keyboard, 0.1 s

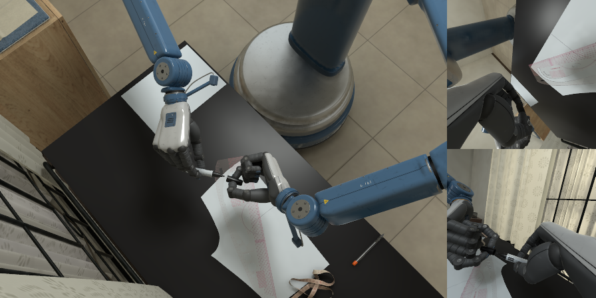R -95 1212 351, 34 76 -55, -30 -47 -83, 0, tips 22 52 175, 23 84 178, 9 64 89, -15 61 80, -31 59 72. L -9 1214 322, -93 35 15, -30 -44 -84, 3, tips 24 -48 154, 26 -82 156, 9 -63 90, -14 -60 81, -31 -59 73. Camera 1394, -2 95 32, 100 2 0

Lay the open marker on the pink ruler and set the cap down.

L> d9 r1 s4 x3
